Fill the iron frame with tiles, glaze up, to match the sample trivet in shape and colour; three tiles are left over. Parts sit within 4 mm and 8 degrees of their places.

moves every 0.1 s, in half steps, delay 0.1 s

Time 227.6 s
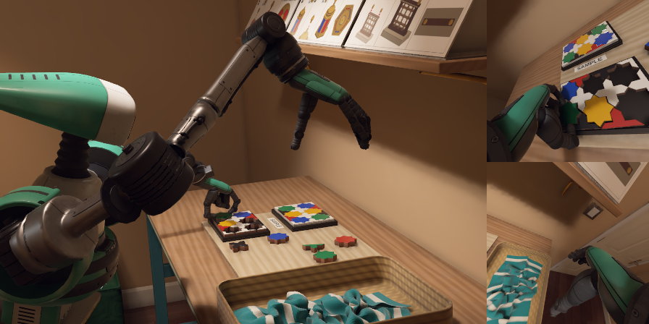C513 R534561549500600500600500494096t515488623i521606624m504606625r487607622l472604602e463557493 L475650729500600500419500442026t516481607i516425608m506455563r490458556l478459551e382630685

Lt499501500
Lt499502501i500498500
Lt500502501i500497500m500500502r500501501l500501501
L500496500i499498500m500501505r500502503l501502502
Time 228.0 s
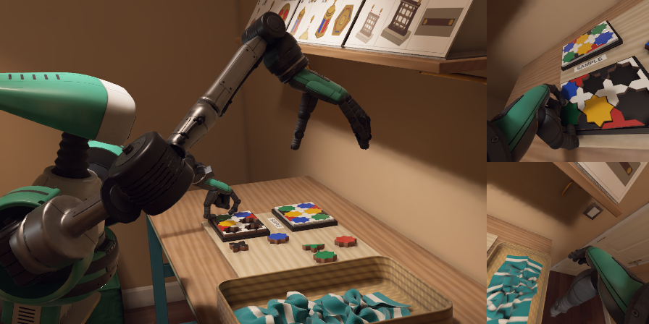C513 R534561549500600500600500494096t515488623i521606624m504606625r487607622l472604602e463557493 L475650729500600500419500442028t516482607i516424608m506455563r490458556l478459551e382631685

L498484500t500502501i499498501m500501506r500503503l501502503
L500472498500502500500m500501506r500501505l501501505
L510476488500504500500m500500505r500500504l500500503e504488511
L520486476500506500500m500500504l500500502
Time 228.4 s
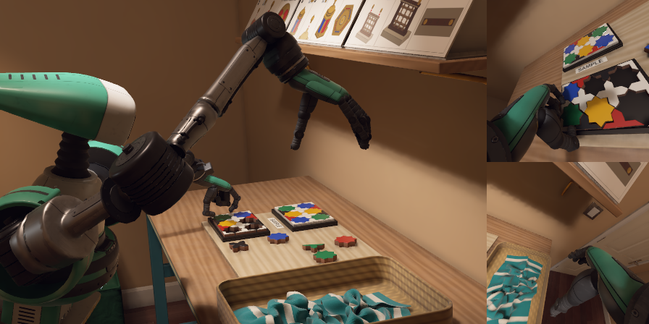C513 R534561549500600500600500494096t515488623i521606624m504606625r487607622l472604602e463557493 L475647729500600500419500442031t516485608i516421608m506456569r490460560l479461554e382630686

L534494461500508500500m500500503r500500502l500500502
L547496447500512500500r500500502
L557496435500516500500m500500501l500500502
L562498428500518500500r500500502l500500502
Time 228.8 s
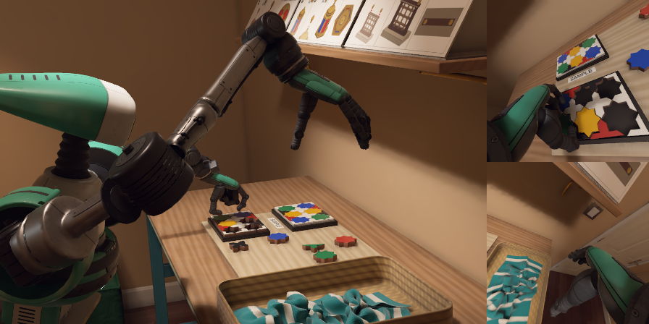C513 R534561549500600500600500494096t515488623i521606624m504606625r487607622l472604602e463557493 L481645723500600500416500446031t516485608i516421609m506457573r491460563l479461557e385628689

L566498425500518498500
L568498425500518498500
L568498425500518500500e548468530
L564500426500518500500e550462530
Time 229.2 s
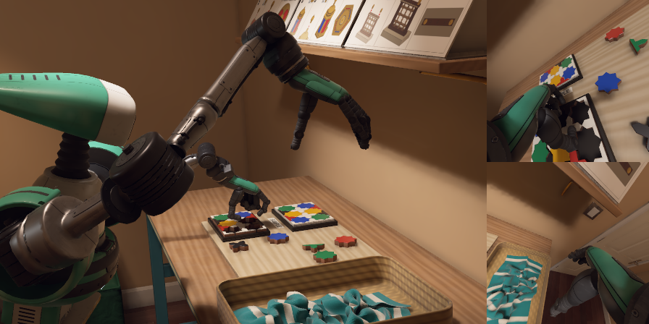C513 R534561549500600500600500494096t515488623i521606624m504606625r487607622l472604602e463557493 L497645705500600500409500460032t516485608i516421609m506457574r491460565l478461559e394624694

L559504433500516498500e547464524
L551510442500514498500
L539516456498510498500
L525518469498506498500
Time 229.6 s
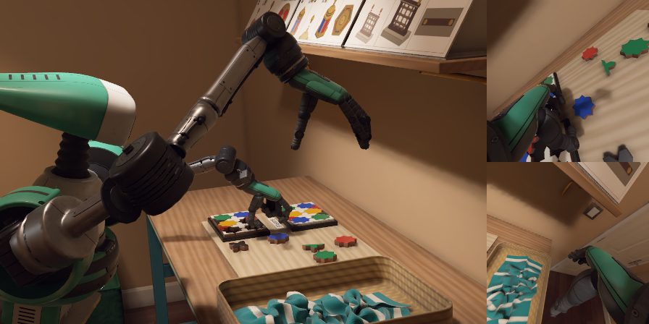C513 R534561549500600500600500494096t515488623i521606624m504606625r487607622l472604602e463557493 L510647690500600501404500471032t516485608i516421609m506457574r491460565l478461559e405616700

L513512483
L503504495500502500500
hold
hold
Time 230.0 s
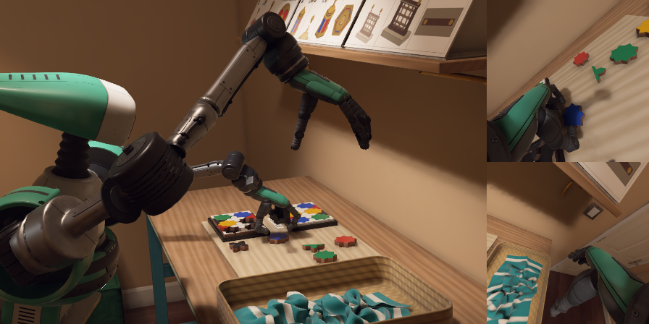C513 R534561549500600500600500494096t515488623i521606624m504606625r487607622l472604602e463557493 L513649686500600500403500474032t516485608i516421609m506457574r491460565l478461559e408614701

hold
L500506502500504498500
L502514502500506498500
L500518500500504500500
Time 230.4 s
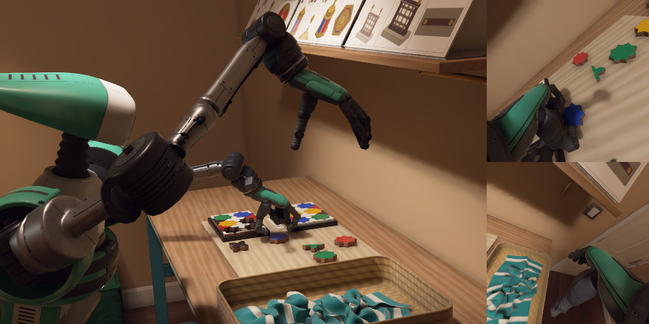C513 R534561548500600500600500494096t515488623i521606624m504606625r487607622l472604602e463557493 L513650686500600500403500476032t516485608i516421609m506457574r491460565l478461559e407614701

L500518500t500498498i500503499
L500514500t501496498i501505499
hold
Lt500502501i501505500
